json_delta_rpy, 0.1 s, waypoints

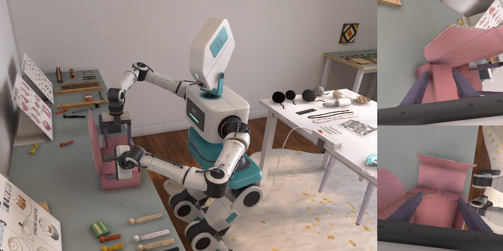R 482 -140 88, 1 1 -100, -99 11 -1, 95. L 564 79 104, 28 -72 -63, -11 -68 73, 63. Base. Camera 718 1238 907, -36 -81 -46, -92 38 4

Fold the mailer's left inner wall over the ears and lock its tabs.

{"right": {"position": {"x": 0.8, "y": -2.4, "z": -12.6}, "rotation": {"roll": 0.0, "pitch": 1.4, "yaw": -0.1}, "grip": 0.75}, "left": {"position": {"x": -1.4, "y": -6.3, "z": -10.2}, "rotation": {"roll": 7.2, "pitch": -3.9, "yaw": 2.8}, "grip": 0.44}, "base": {"forward": 0.0, "left": -0.1, "turn_left": 0.0}}
